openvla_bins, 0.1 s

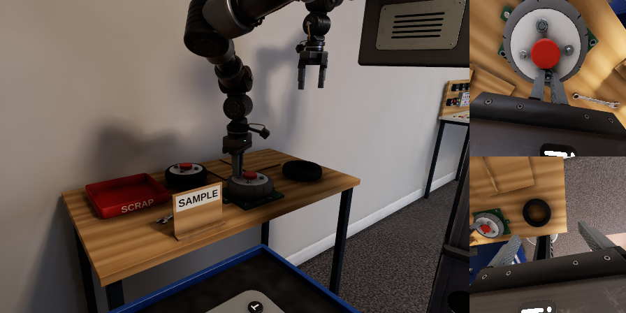R 285 -264 1117, -1 95 30, 76 -19 62, 110. L 9 49 958, -1 95 30, -47 26 -84, 13. Base. Camera 1255, 1 -95 -30

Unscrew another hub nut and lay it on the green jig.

128 128 128 128 128 128 255 129 128 127 129 87 115 22 128 128 128
